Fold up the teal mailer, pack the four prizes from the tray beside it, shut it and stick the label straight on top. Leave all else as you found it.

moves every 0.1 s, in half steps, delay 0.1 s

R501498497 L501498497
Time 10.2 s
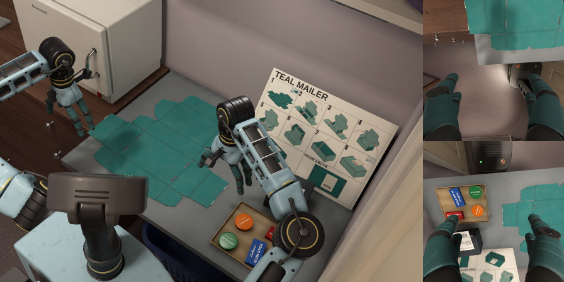C548 R529728430500600500421500561111t519434631i519566631m481566631r481434631e561694363 L420729471500600500579500439112t519566631i519434631m481434631r481566631e369687416

R501494497 L501492497
R501480497e498482501 L500480496e501484502
R500462496e498464501 L500462496e501466502
R500446496e498450501 L500448496e501450502
R500446496e498446501 L500444496e501446502
R500456496e499454503 L501454497e501452502
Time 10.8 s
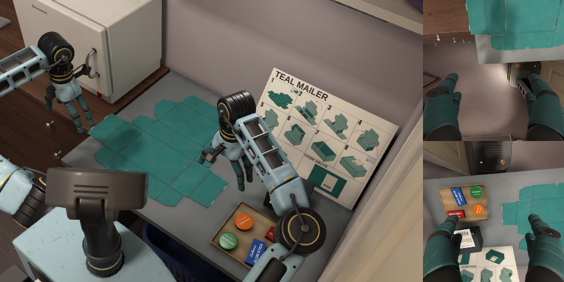C548 R529722430500600500421500561111t519434631i519566631m481566631r481434631e561687363 L420723471500600500579500439112t519566631i519434631m481434631r481566631e369681416

R501474497
hold
hold
hold
hold
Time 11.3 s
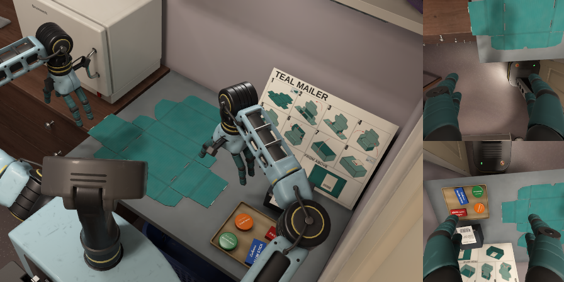C548 R529718430500600500421500561111t519434631i519566631m481566631r481434631e561683363 L420719471500600500579500439112t519566631i519434631m481434631r481566631e369677416

B500501500
B500506501
L498498496 B500514502
B499524503
B499533505
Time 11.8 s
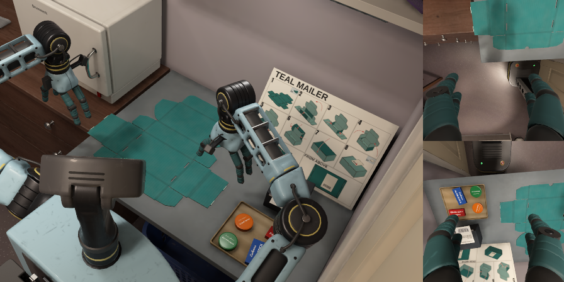C548 R525718433500600500421500561111t519434631i519566631m481566631r481434631e556683367 L416718473500600500579500439112t519566631i519434631m481434631r481566631e364677418

B498542506
B498549507
B498554508
B498557509
B498558509
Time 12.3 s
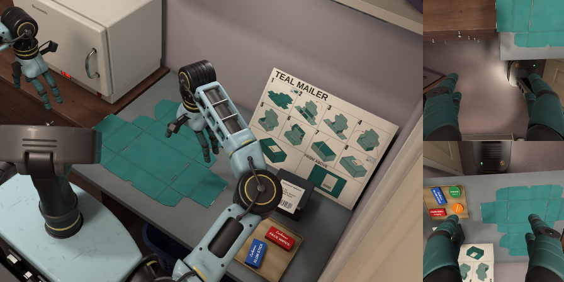C548 R501718450500600500419500558111t519434631i519566631m481566631r481434631e534683384 L390718488500600500581500442112t519566631i519434631m481434631r481566631e341677431

B498558508
B498557508
B498554508
B499549507
B499542506
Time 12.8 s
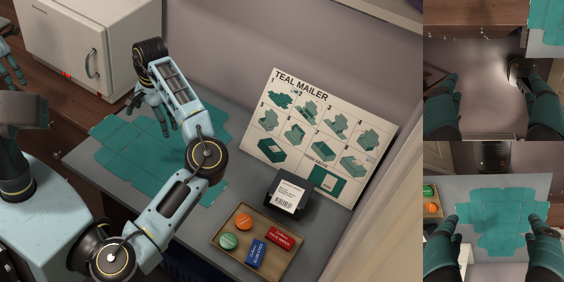C548 R473718468500600500417500556111t519434631i519566631m481566631r481434631e510683403 L362719502500600500583500444112t519566631i519434631m481434631r481566631e314677444

B499534505
B499525504
B500516502
hold
hold
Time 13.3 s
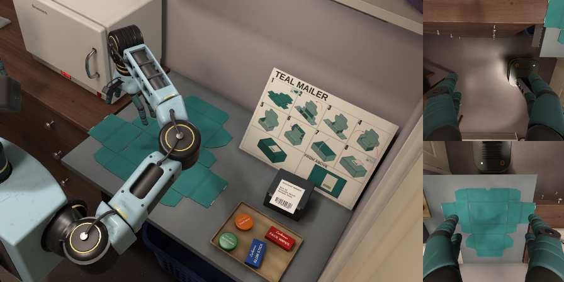C548 R462718475500600500417500555111t519434631i519566631m481566631r481434631e500683410 L350718508500600500583500445112t519566631i519434631m481434631r481566631e303677449

hold
hold
hold
hold
hold
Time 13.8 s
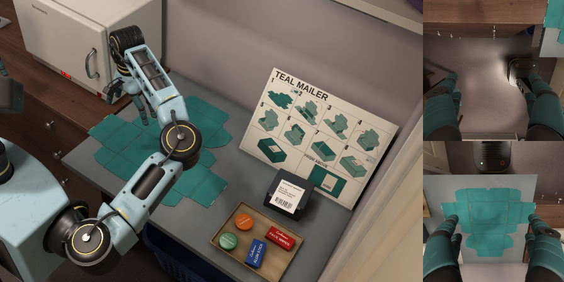C548 R462718475500600500417500555111t519434631i519566631m481566631r481434631e499683411 L351718508500600500583500445112t519566631i519434631m481434631r481566631e304677449

hold
hold
hold
hold
hold
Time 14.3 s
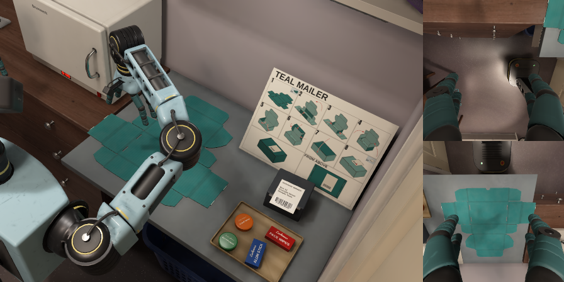C548 R463718475500600500417500555111t519434631i519566631m481566631r481434631e499683411 L351718508500600500583500445112t519566631i519434631m481434631r481566631e304677449

hold
hold
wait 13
L501500497500498500500
L501502497500494500500
L504508498499486498500e499510507
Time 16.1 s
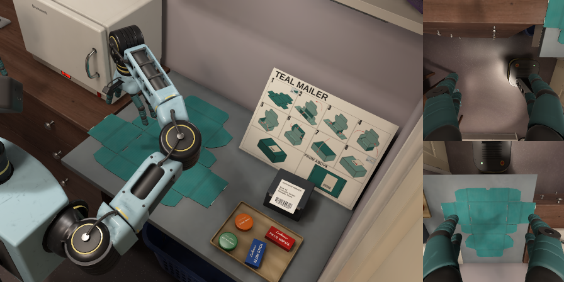C548 R463718475500600500417500555111t519434631i519566631m481566631r481434631e499683410 L351718508500600500584500445112t519566631i519434631m481434631r481566631e304677449

L504516500498474496500e499518512
L510524502496462495500e497528517
L512534503496450495500e500532522
L519540502494440496500e499540525
L526548503492430497500e500546529
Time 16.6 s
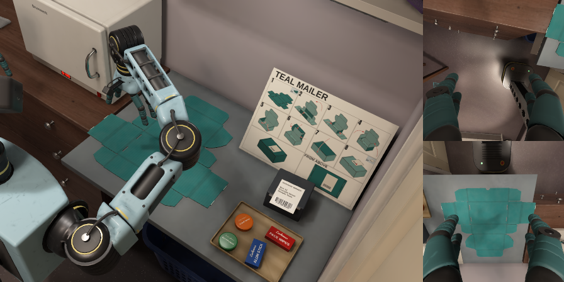C548 R463718475500600500417500555111t519434631i519566631m481566631r481434631e499683411 L352723509503600497594497466112t519566631i519434631m481434631r481566631e303682452

L532554502489420496500e503554534
L541558502488412497500e507556537
L550562503487404500500e511560541
L560564500486398502500e518562547
L570566498485394505500e526562550
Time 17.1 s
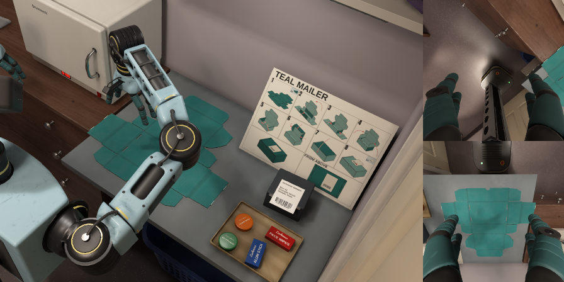C548 R463718475500600500417500555111t519434631i519566631m481566631r481434631e499683410 L360735510507599492597495525112t519566631i519434631m481434631r481566631e305693459

L579564493486392507500
L586562490485392510500
L591558487485390511500e545556556
L597554485486390513500e554550556
L600546481490392516500e556540553
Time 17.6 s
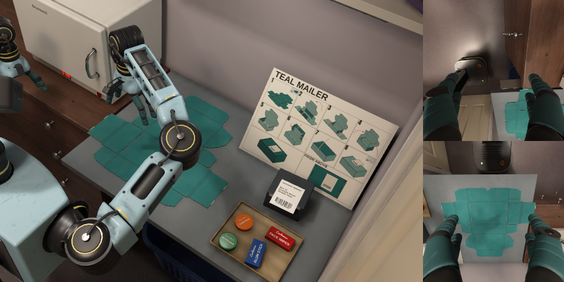C548 R463718475500600500417500555111t519434631i519566631m481566631r481434631e499683410 L376748509509599487552506585112t519566631i519434631m481434631r481566631e313705470

L601542476493396517500e563538552
L601536474495398518500e566530550
L597532471499402516500e566524546
L594526470502406514500e566520541
L587520469504412513500e565512538
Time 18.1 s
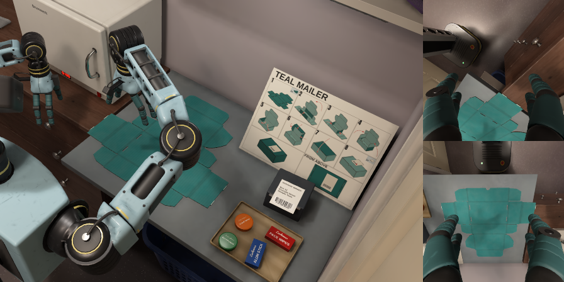C548 R463718475500600500417500555111t519434631i519566631m481566631r481434631e499683410 L397756504505599489482512598112t519566631i519434631m481434631r481566631e326711480

L581516470506420513500e563508534
L573512472507426510500e560508529
L565510473508434507500e556504524
L554508474509442505500e552502520
L545506478509452505500e541500516
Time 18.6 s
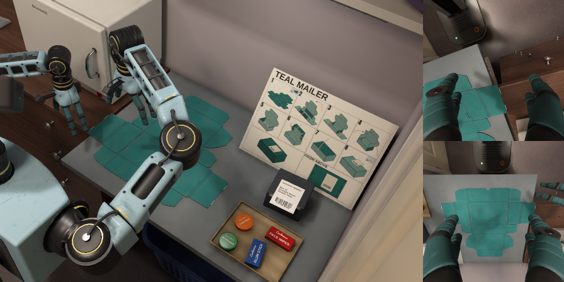C548 R463718475500600500417500555111t519434631i519566631m481566631r481434631e499683411 L412760499502600495433505574112t519566631i519434631m481434631r481566631e338712485

L535504481508462503500e535500512
L526502485505472502500e527498509
L517500490503480501500
L510498493
hold
